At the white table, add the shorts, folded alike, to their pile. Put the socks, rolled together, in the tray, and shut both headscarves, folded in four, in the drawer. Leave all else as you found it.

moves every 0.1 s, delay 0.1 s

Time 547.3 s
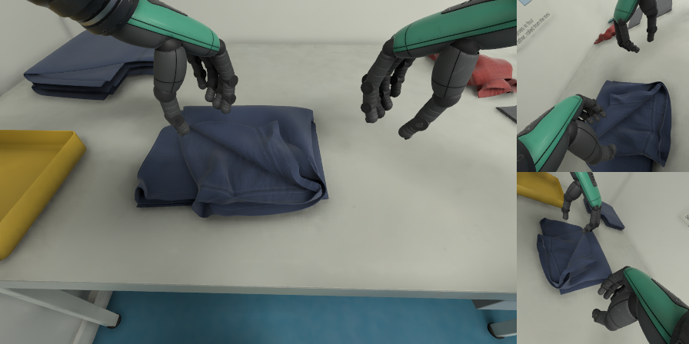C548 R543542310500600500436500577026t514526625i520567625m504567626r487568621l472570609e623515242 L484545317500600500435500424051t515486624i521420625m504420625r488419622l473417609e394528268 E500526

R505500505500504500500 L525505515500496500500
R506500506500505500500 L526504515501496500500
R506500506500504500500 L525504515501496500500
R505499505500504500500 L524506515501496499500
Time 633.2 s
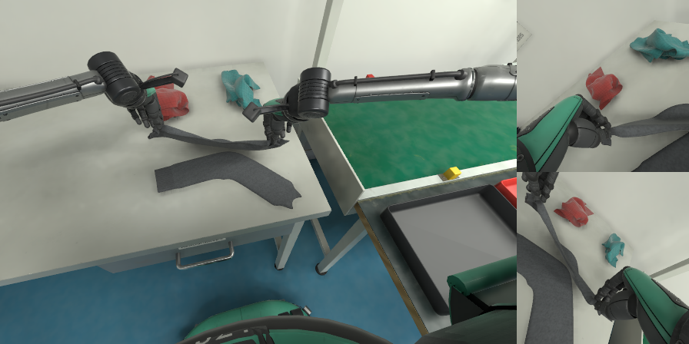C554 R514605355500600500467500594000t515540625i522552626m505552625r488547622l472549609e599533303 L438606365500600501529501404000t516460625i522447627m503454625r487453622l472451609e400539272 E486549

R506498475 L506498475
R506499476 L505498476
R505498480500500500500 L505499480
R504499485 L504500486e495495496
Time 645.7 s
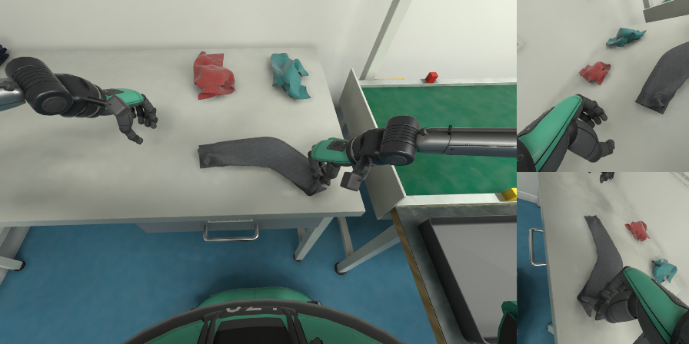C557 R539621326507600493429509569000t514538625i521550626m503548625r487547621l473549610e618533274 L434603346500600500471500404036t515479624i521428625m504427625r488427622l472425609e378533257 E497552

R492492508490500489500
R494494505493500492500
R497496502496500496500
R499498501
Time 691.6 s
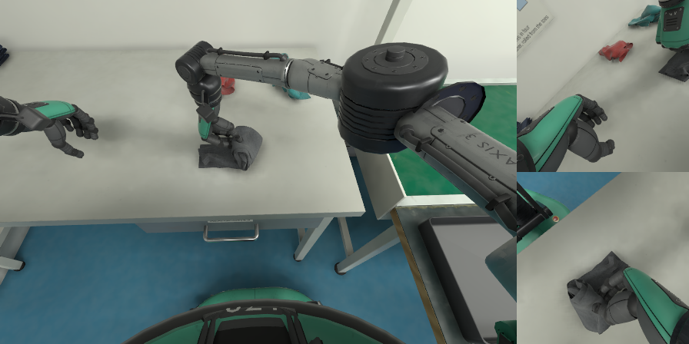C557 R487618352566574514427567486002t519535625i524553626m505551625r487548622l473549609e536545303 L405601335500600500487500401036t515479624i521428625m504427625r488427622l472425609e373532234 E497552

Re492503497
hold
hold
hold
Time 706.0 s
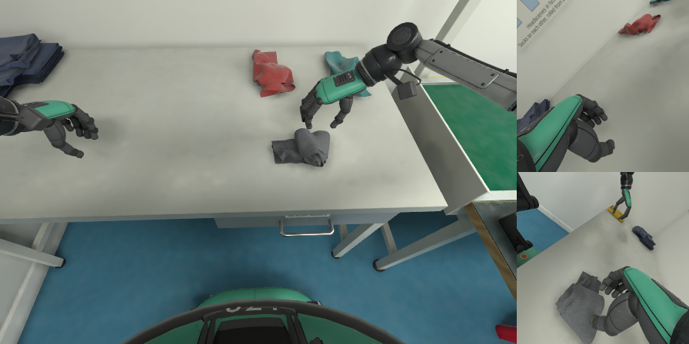C557 R543606356492600500400492500048t515515625i521578626m504579625r488579621l473581610e606551284 L405601334500600500487500401036t515479624i521428625m504427625r488427622l472425609e373532234 E497552

R509516500501507511500
R506516499501505509500
R503517499501503507500
R503517500500502506500
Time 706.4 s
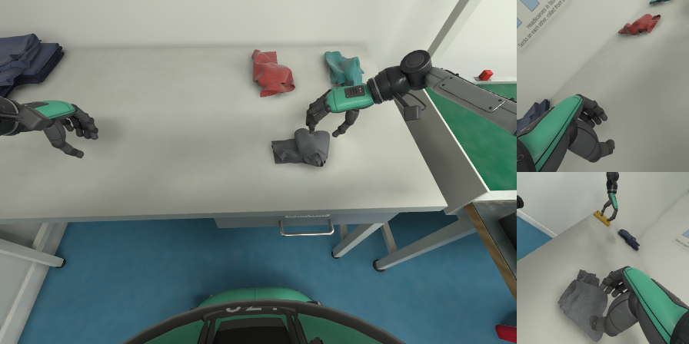C557 R546612355478597502403477509050t515514625i521579626m504580625r488579621l472582610e609555279 L405601334500600500487500401036t515479624i521428625m504427625r488427622l472425609e373532234 E497552

R502517499500502504500e499506498
R502516499500501503500
R501516499
R500517500
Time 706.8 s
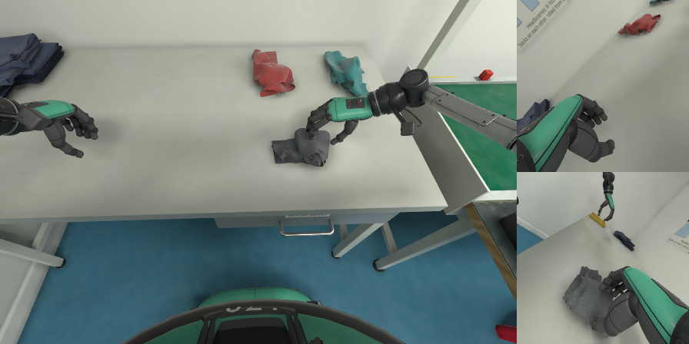C557 R547619355471596503405471512050t515514625i521579626m504580625r488579621l472582610e608558278 L405601334500600500487500401036t515479624i521428625m504427625r488427622l472425609e373532234 E497552

R499516500
R500512500
R500507499
hold
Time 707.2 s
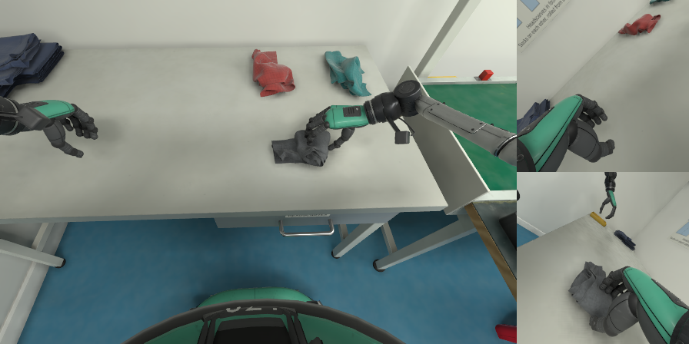C557 R546625355471596503405470512050t515515625i521579626m504580625r488579621l472582610e606561279 L405601334500600500487500401036t515479624i521428625m504427625r488427622l472425609e373532234 E497552

hold
R500504500
hold
R500504500500500500500t500498500
R500504499t500501500i500499500m500499500r500499500l500501500
Rt500505500i500495500m500495500r500495500l500497500
R499504499
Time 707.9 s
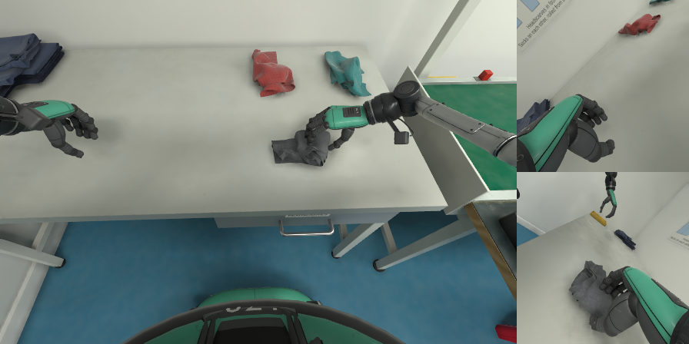C557 R547625356471596503405471512049t515515624i521579626m504580625r488579621l472583610e606561279 L405601335500600500487500401036t515479624i521428625m504427625r488427622l472425609e373532234 E497552

R497503500i500494500m500495500r500495500
Rt500504500i500494500m500495500r500495500l500497500
R498502500i500494500m500495500r500495500l500497500
R498502499t500503500i500494500m500495500r500496500l500497500
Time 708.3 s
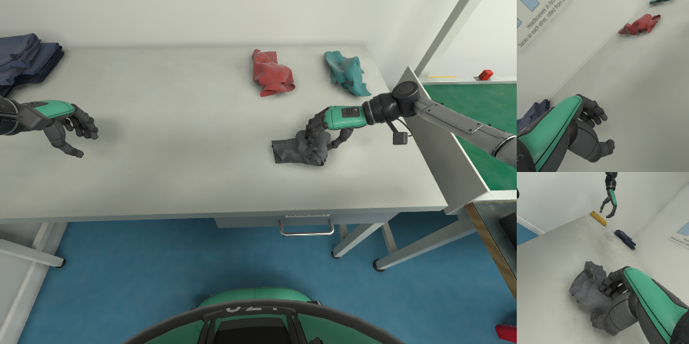C557 R546625356471596503405471512039t515520624i521574626m504574625r488573621l472579610e606561279 L405601334500600500487500401036t515479624i521428625m504427625r488427622l472425609e373532234 E497552

R498502499t500504500i500493500m500495500r500496500l500497500
Rt500504500i500493500m500494500r500496500l500497500
R499501500t500504500i500492499m500494500r500496500l500497500
R498502500t500504500i500491499m500494500r500496500l500496500
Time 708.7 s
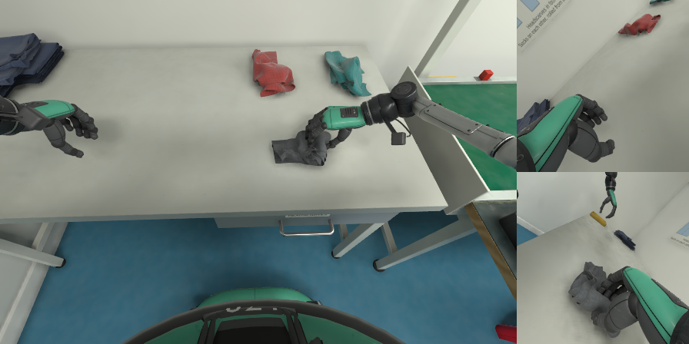C557 R545625356471596503405470512030t515524624i521570626m504568626r488568621l472575610e605562279 L405601334500600500487500401036t515479624i521428625m504427625r488427622l472425609e373532234 E497552

R498502500t500505500i500492499m500494499r500496500l500496500
Rt500505500i500497500m500494500r500496500l500496500
R499502499t500506499i500499499m500494499r500496500l500495500
R499502499t500507499m500494499r500496500l500495500
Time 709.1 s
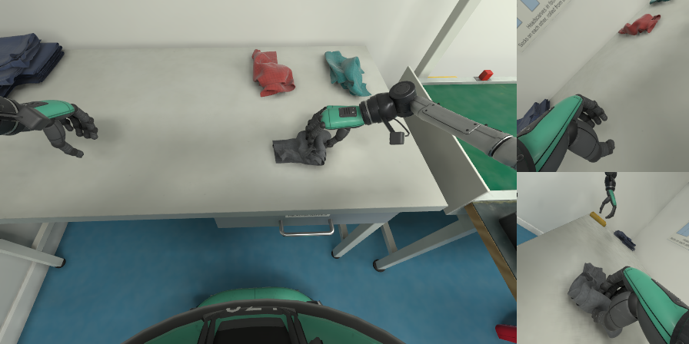C557 R544625356471596503405470512023t515526625i521565626m504562626r488563621l472570610e605562279 L405601334500600500487500401036t515479624i521428625m504427625r488427622l472425609e373532234 E497552

R498502500m500493499r500496500l500494500
R498502500m500498499r500496500l500494500
R498502499t500506500r500495500l500494500
R498502499i499500500r500495500l500494500
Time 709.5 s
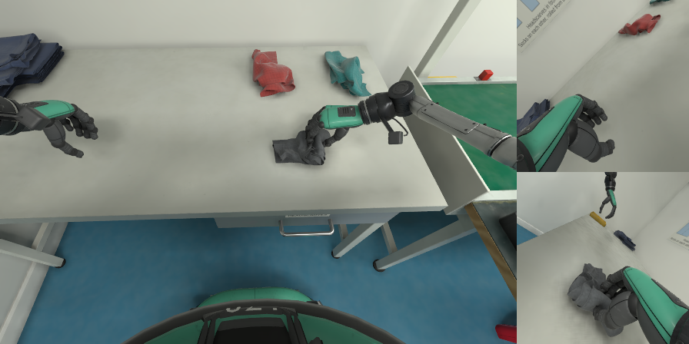C557 R543625356471596503405470512018t515529625i521565625m504560626r488558621l472563610e605562280 L405601334500600500487500401036t515479624i521428625m504427625r488427622l472425609e373532234 E497552

Rt501506500r500495500l501493499
Rt501508499r500495500l501493499
Rt501508499r500495500l500494500
Rt501511497i500496499m500497499r500505500l500504500
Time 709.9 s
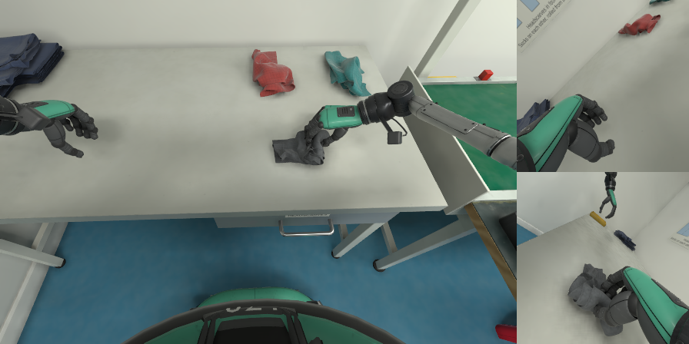C557 R543625356471596503405471512015t515533625i520566625m504561626r488552622l473555609e605562280 L405601334500600500487500401036t515479624i521428625m504427625r488427622l472425609e373532234 E497552

Rt502522492i500489497m500493497
Rt504532485i500483495m501490496
Rt504532484i500483494m501489495
Rt504529486m501489496
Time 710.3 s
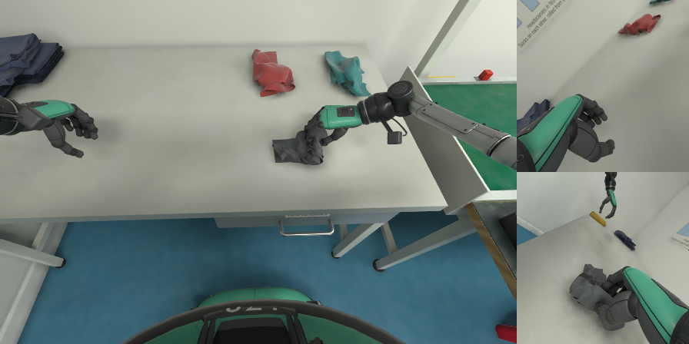C557 R543625356471596503405471512008t515539624i521564625m504561626r488556622l472558609e605562280 L405601334500600500487500401036t515479624i521428625m504427625r488427622l472425609e373532234 E497552

hold
Rr500499500
Rl500499500
hold
R499501499500500498500
R497498499500500495500
R495494500499499491500
R492489500498498488500
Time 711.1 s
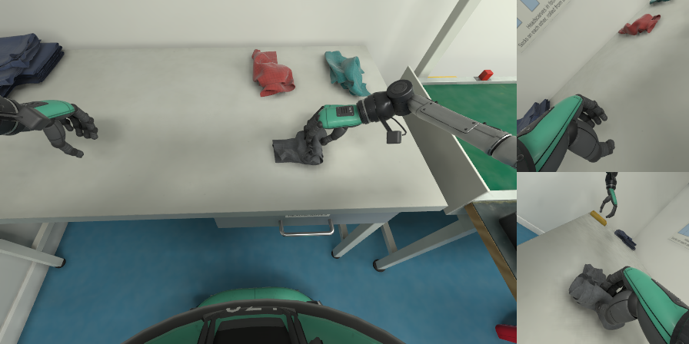C557 R542624356473596504404473512007t515539624i522563625m504561626r487557622l472558609e605561280 L405601334500600500487500401036t515479624i521428625m504427625r488427622l472425609e373532234 E497552

R489486500498497485500
R487484499499497484500e495481515
R487485499499496484500e493481516
R486486498499496485500
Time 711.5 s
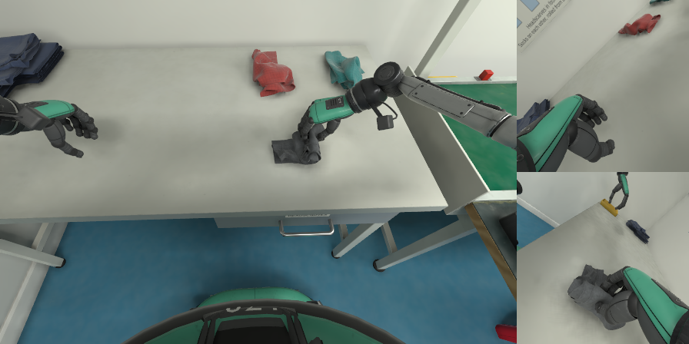C557 R539620355492600501401492509007t515539624i522563624m504561626r487557622l472558609e604555284 L405601334500600500487500401036t515479624i521428625m504427625r488427622l472425609e373532234 E497552

R485489498499496485500
R484488499500495485500
R484489498500495484500
R483490498500495484500
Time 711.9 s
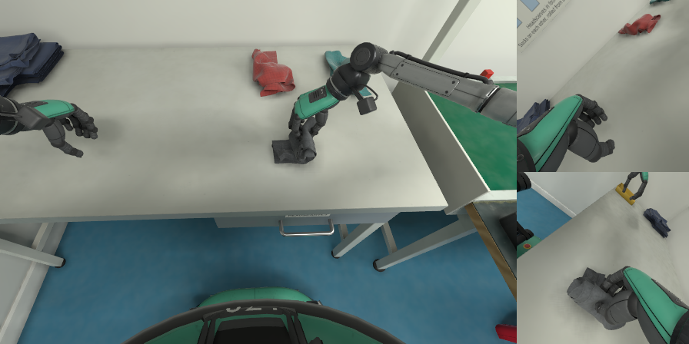C557 R534615355512599500401512503007t515539624i522562624m504560626r487557622l472558609e599550291 L405601334500600500487500401036t515479624i521428625m504427625r488427622l472425609e373532233 E497552

R483492497500495485500
R483497497501495485500
R483500497501495485500
R482501498502495485500
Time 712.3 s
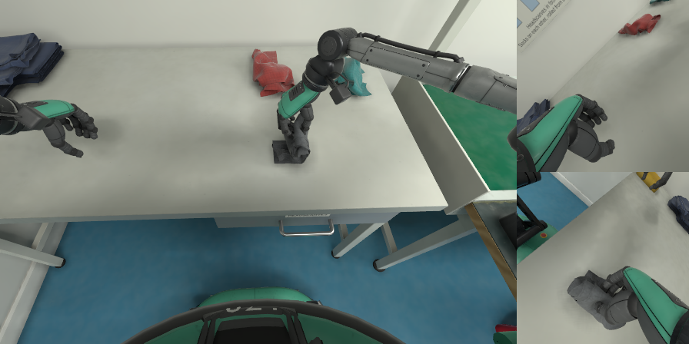C557 R529612354533594502406533496007t515539624i522562624m504560626r487557622l472558609e591546297 L405601334500600500487500401036t515479624i521428625m504427625r488427622l472425609e373532233 E497552

R482501497502494485500t504529485
R482502497501494484500
R483504497501495485500e467494511
R484508497502495488500e470496509
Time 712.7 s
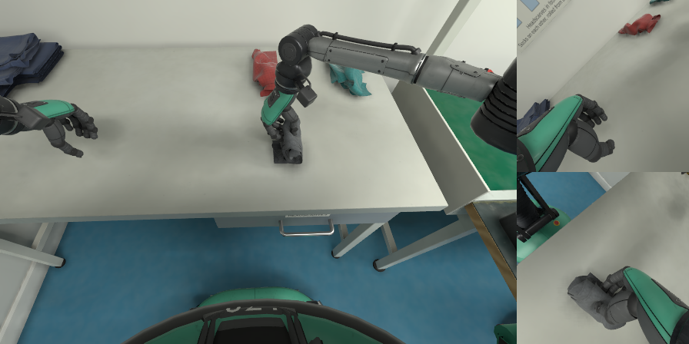C557 R522612353552585506415552490007t516539624i522562624m504560626r487557622l472558609e579544303 L405601334500600500487500401036t515479624i521428625m504427625r488427622l472425609e373532234 E497552

R486511497502496490500
R486513497502496490500
R487511498502496491500
R489509498501497493500
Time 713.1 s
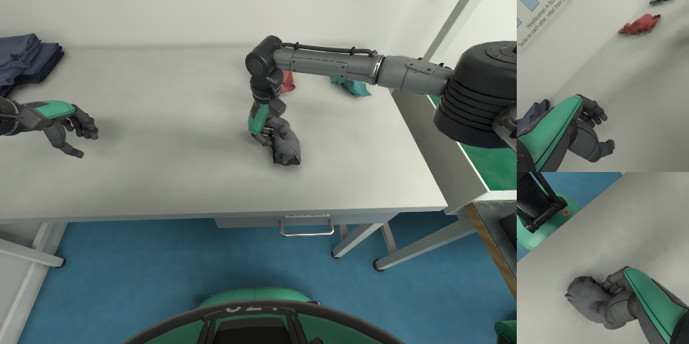C557 R517616353564576511425565487007t516540624i522562624m504560626r487557622l472558609e568544306 L405601334500600500487500401036t515479624i521428625m504427625r488427622l472425609e373532234 E497552

R494506498501498495500
R497503499
hold
hold
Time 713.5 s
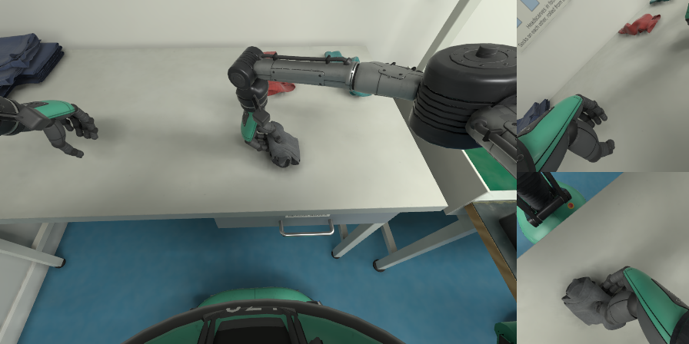C557 R514619352569570515431571486007t516540624i522562624m504560626r487557622l472558609e562545306 L405601334500600500487500401036t515479624i521428625m504427625r488427622l472425609e373532234 E497552

hold
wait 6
R500502500
R500505500
R500506499
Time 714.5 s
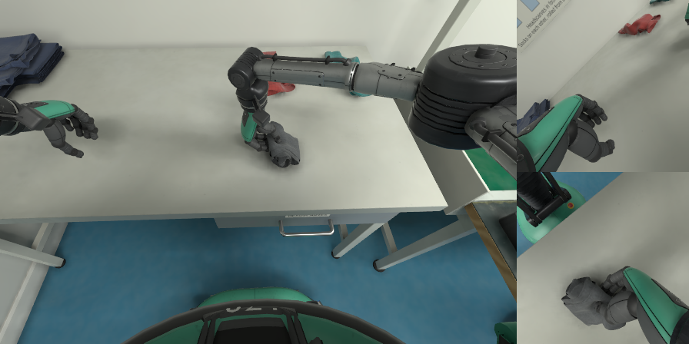C557 R514619352569571515431571486007t516540624i522562624m504560626r487557622l472558609e562545306 L405601334500600500487500401036t515479624i521428625m504427625r488427622l472425609e373532234 E497552

R500506500
hold
hold
hold
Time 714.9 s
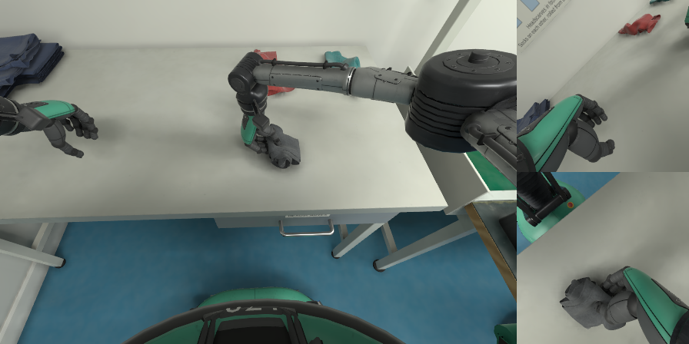C557 R514621352569571515431571486007t516540624i522562624m504560626r487557622l472558609e561546306 L405601334500600500487500401036t515479624i521428625m504427625r488427622l472425609e373532234 E497552

hold
Rt503528486
Rt501519491i499491497m500495497r500503500l500504501
Rt500499499i499500500m500503499r500508500l500509501
R500499499t499486501i499507501m500509500r500513500l499512500
Rt499484501i500508501m500510500r500511500l500510499
Rt499484501i500508501m500508500l500507499
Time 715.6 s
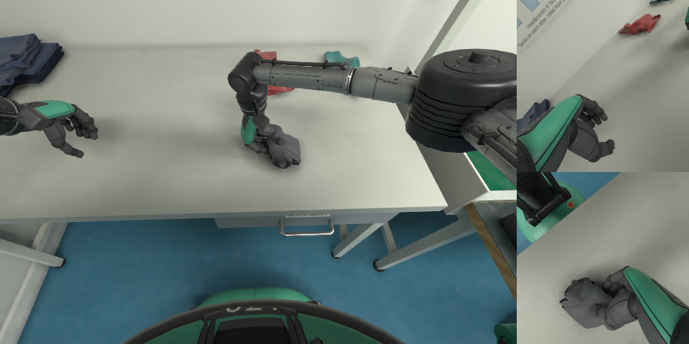C557 R514621352569571515431571486019t515532624i521566625m504566625r487567622l472568610e561546306 L405601334500600500487500401036t515479624i521428625m504427625r488427622l472425609e373532234 E497552

R500500500t500493500i500503500m500503500
Rt500499500
Ri500499500
hold
R499499500
hold
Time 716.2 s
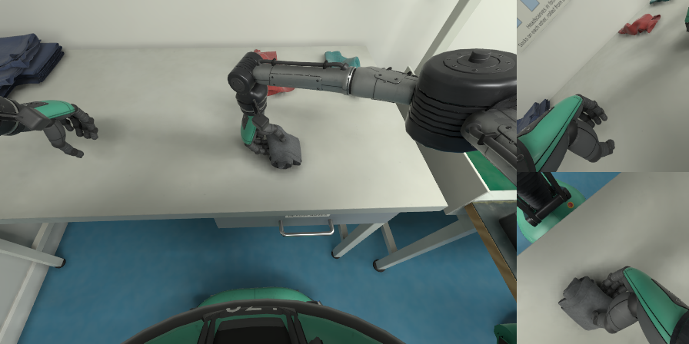C557 R513621352569571515431571486033t515523624i521571625m504571625r487571622l472573609e561546306 L405601334500600500487500401036t515479624i521428625m504427625r488427622l472425609e373532234 E497552

R499499500
hold
R499499500
hold
hold
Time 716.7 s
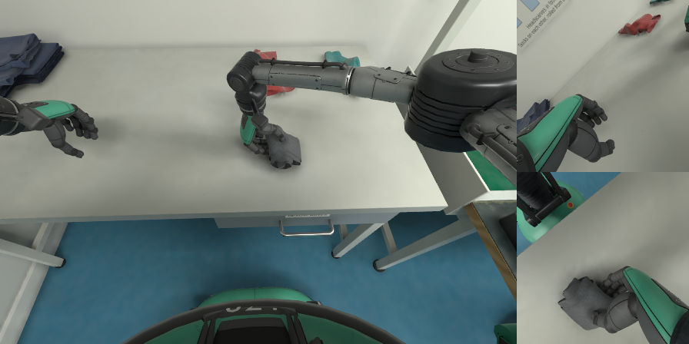C557 R513621352569571515431571486033t515523624i521570626m504571625r487571622l472573609e561546306 L405601334500600500487500401036t515479624i521428625m504427625r488427622l472425609e373532234 E497552

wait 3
R496499499
R491499498
R484498497
R481496497500500502500
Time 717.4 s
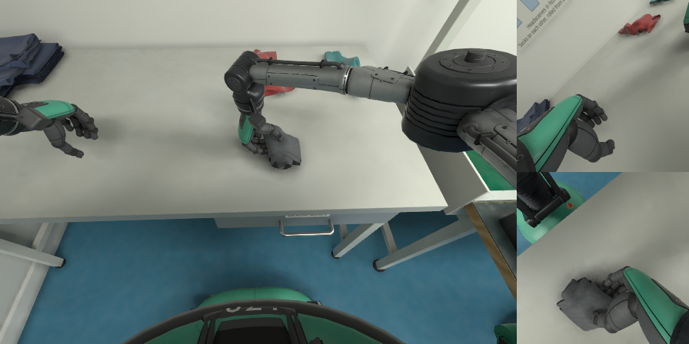C557 R511621352569571515431571486033t515523624i521570626m504571625r487571622l472573609e559546306 L405601334500600500487500401036t515479624i521428625m504427625r488427622l472425609e373532234 E497552

R485488498499501507500
R492481499497501512500
R500478501497502515500
R505480501497502516500
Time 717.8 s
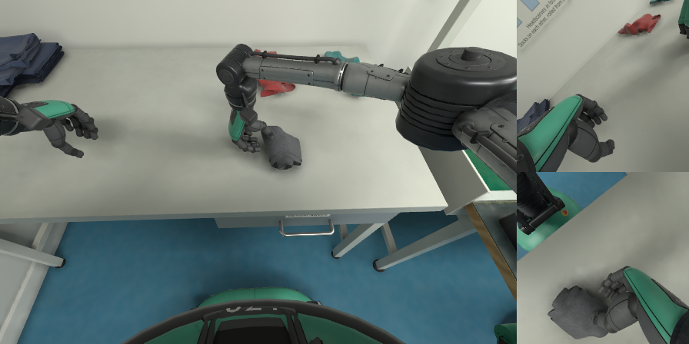C557 R505617351563576513425565485033t515523624i521570626m504571625r487571622l472573609e560546306 L405601334500600500487500401036t515479624i521428625m504427625r488427622l472425609e373532234 E497552

R510483501497502517500e534497497
R514486502496501517500
R517487503496501517500
R518488502496502517500
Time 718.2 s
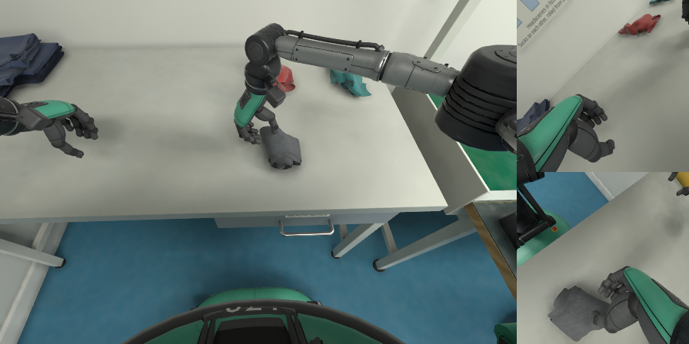C557 R508610351544589509412545484033t515523624i521570626m504571625r487571622l472573609e573544305 L405601334500600500487500401036t515479624i521428625m504427625r488427622l472425609e373532234 E497552

R518489502497502518500
R517489502497502518500
R517489502497501517500
R516489502497501517500
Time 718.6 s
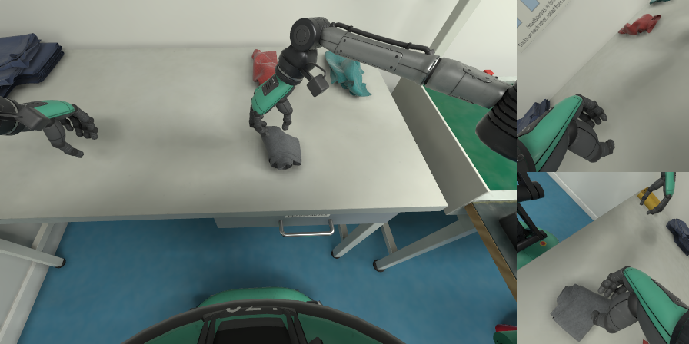C557 R514606352521598504404522485033t515523624i521570626m504571625r487571622l472573609e586547299 L405601334500600500487500401036t515479624i521428625m504427625r488427622l472425609e373532234 E497552

R514491502497501514500
R511494502497501510500
R506496501498501505500
R502499500
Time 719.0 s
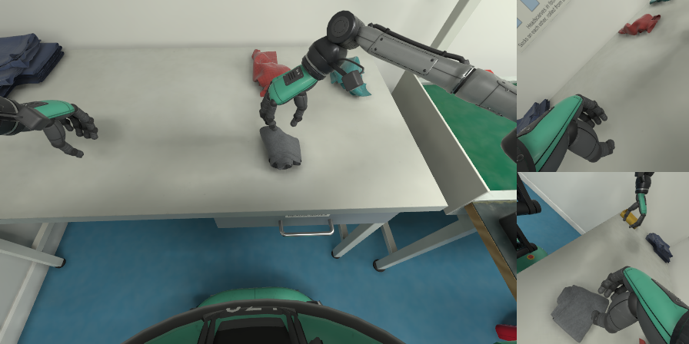C557 R519602353502600500401502486033t515523624i521570626m504571625r487571622l472573609e593550295 L405601334500600500487500401036t515479624i521428625m504427625r488427622l472425609e373532234 E497552

hold
hold
R504499500500502500500 L507500501500502500500t500506500i500494500m500495500r500494500l500494500
R510499500500504500500 L515500502500505500500t500511500i500489500m500489500r500489500l500490500
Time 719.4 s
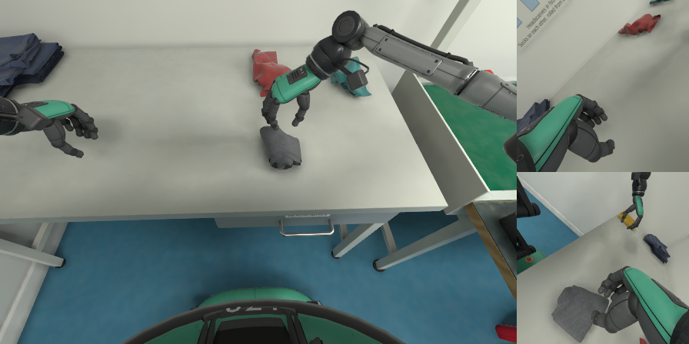C557 R519602353500600500401500486033t515523624i521570626m504571625r487571622l472573609e594550294 L405601334500600500487500401036t515479624i521428625m504427625r488427622l472425609e373532234 E497552

R516498501500507500500e515495492 L525499503500508500500t500516500i500484500m500484500r500486500l500485500
R520498500500508500500 L532499504500511500500t500518500i500483500m500483500r500484500l500485498
R522497501500510500500 L535499505500512500500t500518500i500483500m500482500r500485499l500486495
R523498500500510500500 L535500505500512500500t500518499i500484499m500483500r500481500l501491496
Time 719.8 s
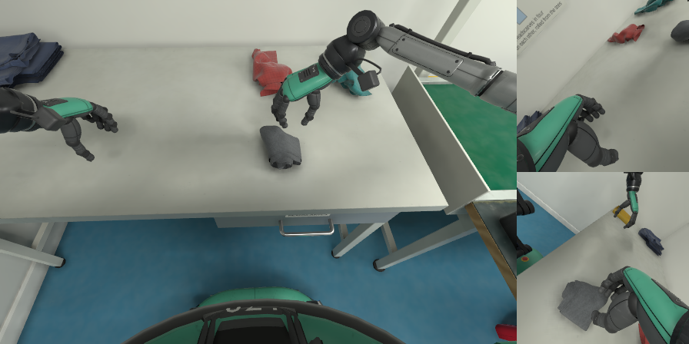C557 R526601353500600500400500496033t515523624i521570626m504571625r487571622l472573609e599548292 L415601336500600500475500403074t515498625i521408626m504409625r488409622l472407608e373532238 E497552

R523498501500510500500 L535500505500512500500m500488500l500493496
R523498501500509500500 L535499505500512500500i500495499r500492500l500493497
R522497501500510500500 L535499505500512500500l499494497
R523498500500510500500 L535500505500512500500
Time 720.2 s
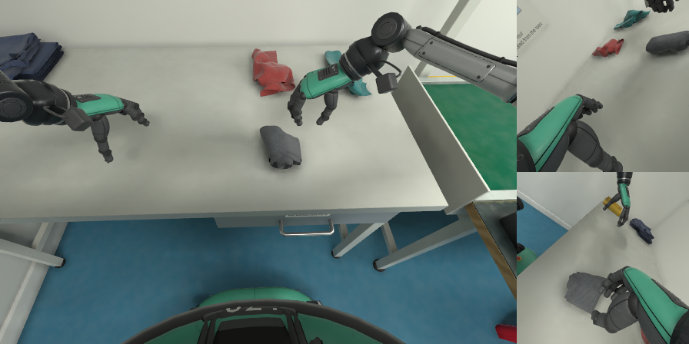C557 R535600353500600500400500510033t515523624i521570626m504571625r487571622l472573609e605548286 L429600338500600500460500409096t515512623i521395624m504394625r488393622l473399604e375532246 E497552

R523498500500510500500 L535500504500512500500e507498523
R523498501500509500500 L535499505500512500500e508496524
R522497501500509500500 L535499505500512500500
R522497500500510500500 L535500505500511500500
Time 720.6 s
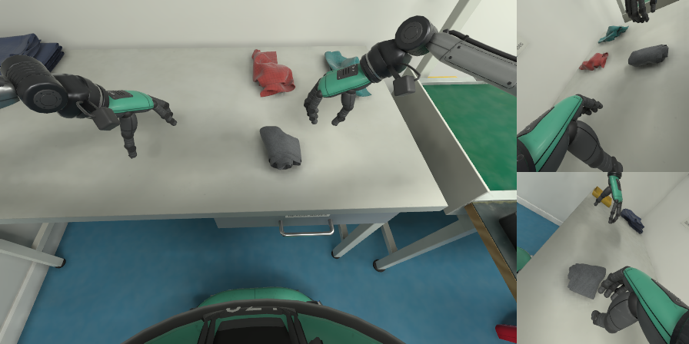C557 R544600354500600500403500523033t515523624i521570626m504571625r487571622l472573609e611546281 L444601340500600500445500417096t515512623i521395624m504394625r488393622l472395602e378532256 E497552

R522497501500510500500 L535500505500511500500
R522497501500510500500 L535500504500512500500
R523498501500510500500 L535500504500512500500
R523498500500510500500 L535499505501512499500
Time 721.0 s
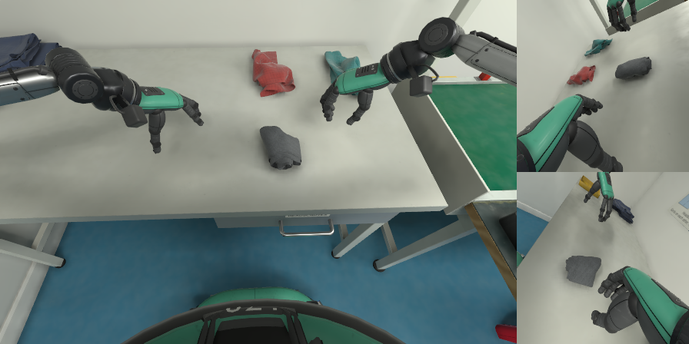C557 R553598354500600500407500537033t515523624i521570626m504571625r487571622l472573609e616545276 L458601342499600499432499427096t515512623i521395624m504394625r488393622l472395602e383533266 E497552

R522498500500510500500 L536499505501512499500
R522497500500509500500 L535500505500512500500e519500525
R523497501500509500500 L535500505500512500500e521499525
R523497501500510500500 L535499505500512500500
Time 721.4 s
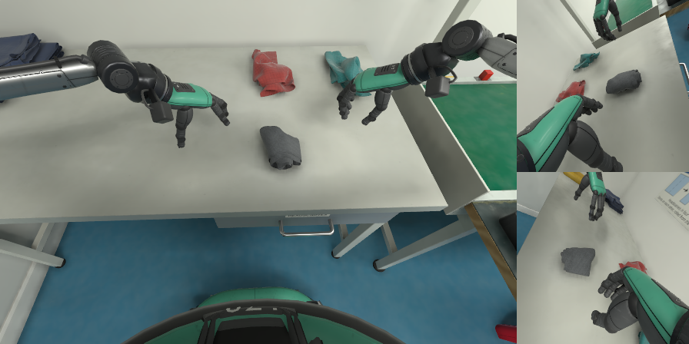C557 R562598354500600500413500549033t515523624i521570626m504571625r487571622l472573609e619543270 L472601344500600500421500439096t515512623i521395624m504394625r488393622l472395602e390534276 E497552

R522498501500510499500 L535501504500512500500
R521498500500510500500 L535502504500512500500
R517498498500510500500 L535503504500512500500
R515499497500511500500 L535503504500513500500
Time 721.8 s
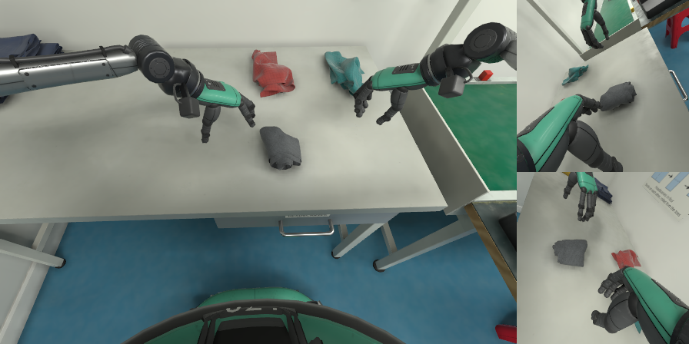C557 R571597354500600500420500560033t515523624i521570626m504571625r487571622l472573609e622541265 L486602346500600500411499453096t515512623i521395624m504394625r488393622l472395602e399535285 E497552

R512500496500511500500 L535503504500513499500
R511500496500511500500 L535503504501513499500e528506517
R511500496500511500500 L535503504501513500500e531505517
R511500496500511500500 L535503504500513500500e533506516
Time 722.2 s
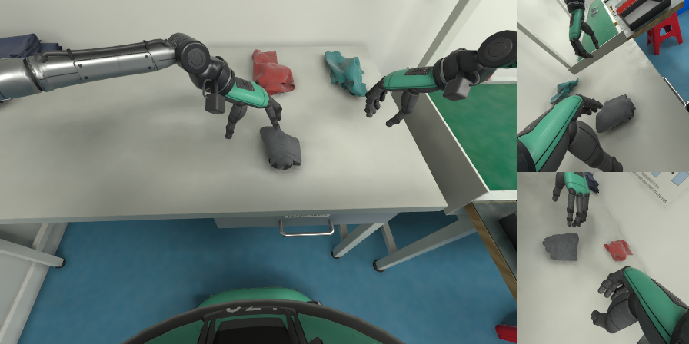C557 R575597353500600500431500572033t515523624i521570626m504571625r487571622l472573609e625539260 L500603348500600500405500470096t515512623i521395624m504394625r488393622l472395602e410538292 E497552

R512499496500512500500 L535503504500512500500
R512500495500511500500 L534504503500511500500
R511500496500511500500 L528512502501509500500
R511500496499511500500 L521520502
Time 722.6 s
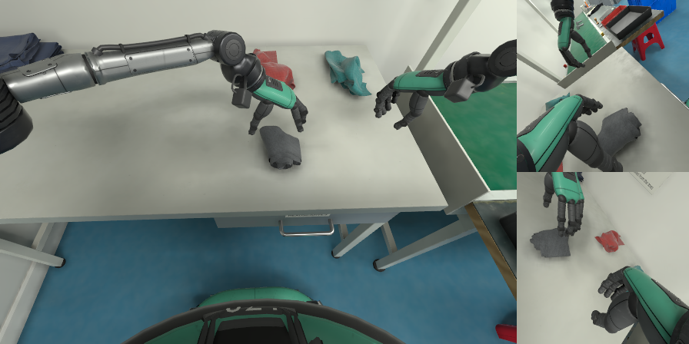C557 R580597351500600500443500582033t515523624i521570626m504571625r487571622l472573609e626537256 L514605349500600500401499486096t515512623i521395624m504394625r488393622l472395602e424541298 E497552

R508499497500509500500 L512523501500502500500
R506499497500507499500 L507518501
R503500498 L504510500
hold
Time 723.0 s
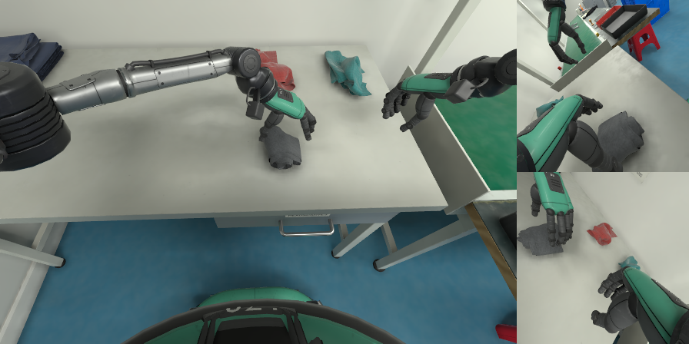C557 R583597350500600500453500588033t515523624i521570626m504571625r487571622l472573609e627535252 L519613350499600499401499490096t515512623i521395624m504394625r488393622l472395602e431546299 E497552

L500500500
R500499500
R500499500
hold
L500499500
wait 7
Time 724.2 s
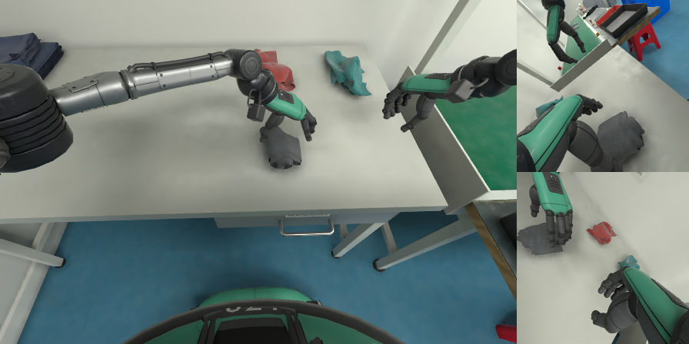C557 R584596350500600500453500588033t515523624i521570626m504571625r487571622l472573609e627535252 L519613350500600500401499489096t515512623i521395624m504394625r488393622l472395602e432547299 E497552

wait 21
L500503500
L500507500
L500513499
L499516499
L499518499e503506498
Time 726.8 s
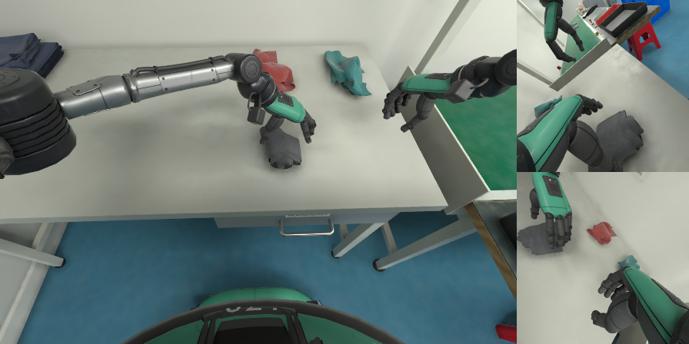C557 R584596350500600500453500588033t515523624i521570626m504571625r487571622l472573609e627535252 L519616350500600500401500489096t515512623i521395624m504394625r488393622l472395602e433548299 E497552

L499517500e503505498
L500517500
L500518499
L500514500
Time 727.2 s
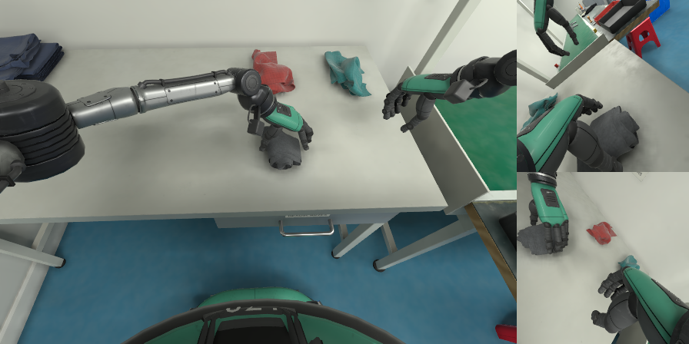C557 R584597350500600500453500588033t515523624i521570626m504571625r487571622l472573609e627535253 L519623350499600500401499489096t515512623i521395624m504394625r488393622l472395602e434551298 E497552

L499509500
L499505500
hold
hold
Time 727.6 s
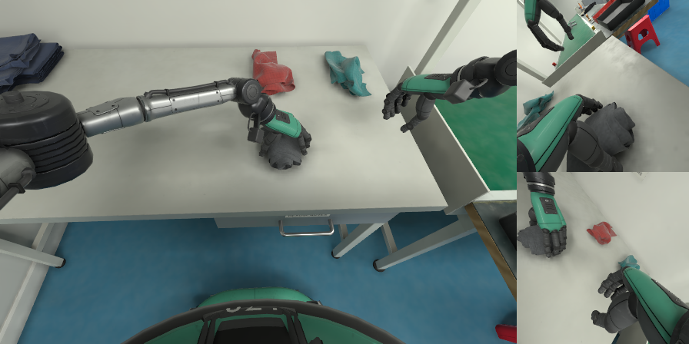C557 R584597350500600500453500588033t515523624i521570626m504571625r487571622l472573609e627535252 L519628350499600500401499489096t515512623i521395624m504394625r488393622l472395602e435554298 E497552

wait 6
L500499500
Lt500492502i500502501m500502500r500502500l500502501
L499499500t500486502i500508501m500508500r500508500l500506503
L499500500500500499500t500483501i500512501m500512500r500512500l500508504
Lt500487500i500512500m500512500r500511500
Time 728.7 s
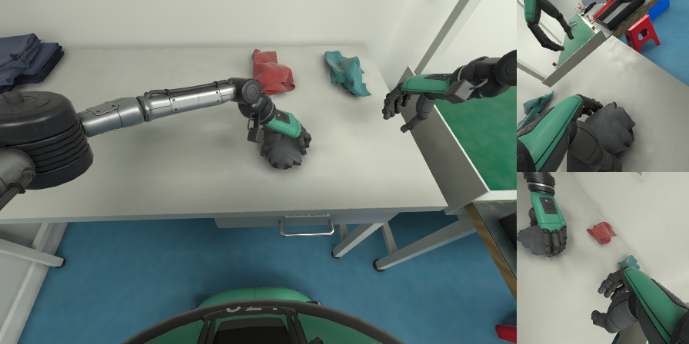C557 R584597350500600500453500588033t515523624i521570626m504571625r487571622l472573609e627535252 L519628350499600500401499489093t515505624i521398625m504397625r488396622l472398603e435554298 E497552

Lt500489500i500511500m500512500r500511500l501504502
Lt500488500i500511500m500512500r500511500l501507503
Lt500485500i500511500m500512500r500511500l501512503
Lt500488500i500511500m500512500r500511500l500508502
